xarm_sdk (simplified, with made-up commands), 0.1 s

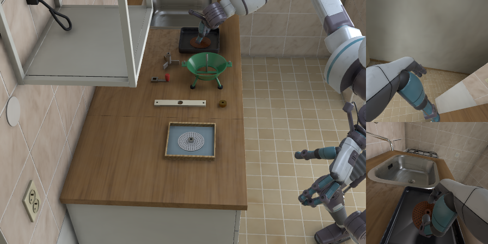R 442 -845 26, 26 -22 -94, -66 -75 -1, 24, tips 24 27 133, 25 87 135, 9 56 85. L 622 198 219, 67 -46 -59, -45 -88 17, 119, tips 21 14 152, 30 -130 154, 6 -130 154. Base. Camera 1248 831 1216, -28 -67 -68, -91 41 -3
right.set_servo_cartesian([442.3, -845.3, 26.2, -179.6, -20.2, -41.4])
right.set_gripper_position(169)
right.move_thumb(24.4, 27.1, 133.2)
right.move_index(25.2, 86.7, 134.6)
right.move_middle(8.6, 55.7, 84.6)
left.set_servo_cartesian([622.1, 198.4, 218.9, 164.2, -52.5, -14.5])
left.set_gripper_position(850)
left.move_thumb(21.4, 13.5, 151.9)
left.move_index(29.9, -129.6, 153.6)
left.move_middle(5.8, -130.1, 154.5)
base.move(0.0, 0.0, 0.0)

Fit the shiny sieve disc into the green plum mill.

right.set_servo_cartesian([446.5, -836.3, 75.1, -179.6, -20.2, -38.9])
right.set_gripper_position(155)
right.move_thumb(24.4, 28.5, 133.2)
right.move_index(24.6, 87.7, 134.5)
right.move_middle(8.6, 55.2, 91.1)
left.set_servo_cartesian([621.9, 198.8, 218.9, 164.1, -52.5, -14.5])
base.move(-0.1, 0.1, 0.0)
